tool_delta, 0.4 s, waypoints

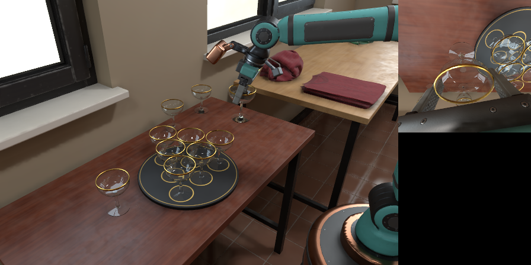R 138 441 984, -27 95 12, -38 0 -93, 89. Camera 1428, -1 52 86, 100 1 0

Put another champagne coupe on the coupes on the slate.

R434632485494500482496
